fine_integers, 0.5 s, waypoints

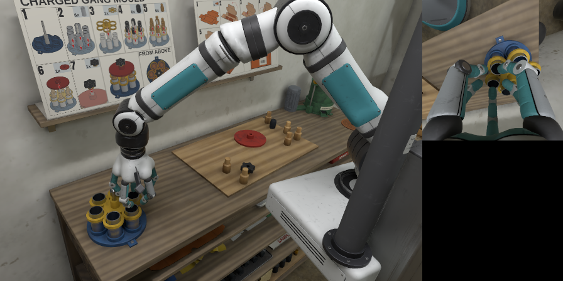R 363 499 136, 9 -1 -100, 86 50 7, 40, tips 0 -28 146, 28 -9 146, 17 23 146, -17 23 146, -27 -9 146. Base. Camera -305 629 723, 76 -40 -52, -42 -90 7
36302,49919,13554,15249,26552,598,4033,0,-2805,14645,2759,-918,14624,1688,2252,14638,-1664,2288,14579,-2721,-866,14620,0,0,0

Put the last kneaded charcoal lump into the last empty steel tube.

37828,37249,15660,14465,26807,403,4381,0,-2956,14639,2888,-948,14685,1832,2457,14633,-1817,2451,14562,-2828,-970,14668,-7,-14,0
